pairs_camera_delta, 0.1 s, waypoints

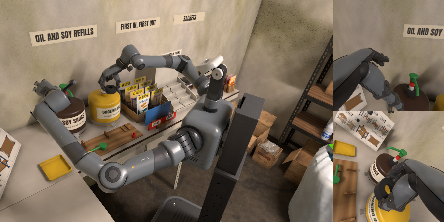R -300 -122 1283, -12 81 57, -98 -2 -18, 50, tips 17 11 124, 26 77 125, 6 77 125, -14 42 57. L -497 -89 1069, -10 9 99, 85 52 4, 96, tips 17 13 122, 29 -106 123, 6 -107 125, -18 -107 121. Base. Camera 957, 11 -81 -57

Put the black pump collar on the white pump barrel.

R: position x=-17 y=-49 z=+14 rotation rx=+2.1 ry=-14.0 rz=-10.1 grip=-14 thumb thumb_x=+2 thumb_y=+23 thumb_z=-4 index index_x=-1 index_y=-11 index_z=-2 middle middle_x=+0 middle_y=-12 middle_z=-4 ring ring_x=+0 ring_y=-1 ring_z=+0 | L: position x=+0 y=+0 z=+0 | base forward=+0 left=+0 turn_left=+0.0
